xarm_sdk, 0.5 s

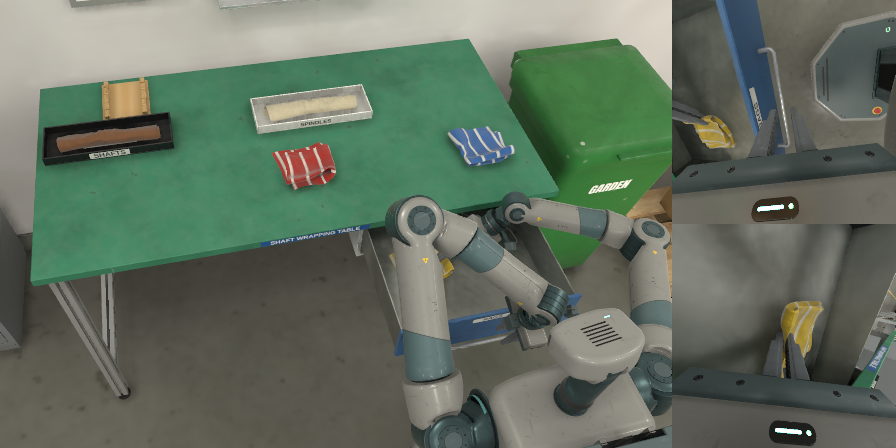R 611 8 731, 0 69 -73, 0 73 69, 6. L 307 -32 827, 24 0 -97, -97 1 -24, 24. Base. Camera -269 605 2195, 58 -18 -80, -24 -97 5
right.set_servo_cartesian([611.3, 8.4, 731.2, 136.7, 0.1, -180.0])
right.set_gripper_position(42)
left.set_servo_cartesian([306.8, -32.0, 826.6, -166.2, 0.1, -90.3])
left.set_gripper_position(158)
base.move(0.0, 0.0, 0.0)

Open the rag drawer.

right.set_servo_cartesian([611.5, 4.6, 728.6, 136.9, 0.1, -179.9])
right.set_gripper_position(47)
left.set_servo_cartesian([306.9, -31.6, 826.6, -166.2, 0.0, -90.3])
